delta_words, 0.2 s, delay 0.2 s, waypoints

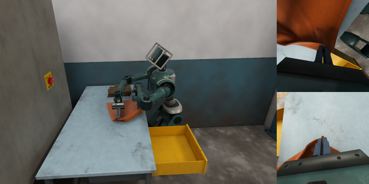R -183 805 1282, 4 73 -69, -100 0 -5, 5. L -4 772 1381, 0 100 -7, 93 3 36, 5. Base. Camera 1686, 0 41 91, 100 1 0

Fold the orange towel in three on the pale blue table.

R left 16 up 32 away 47 tipnear 1 ccw 1 close 5 L left 4 up 9 away 19 tipnear 1 cw 7 close 5 B500500500
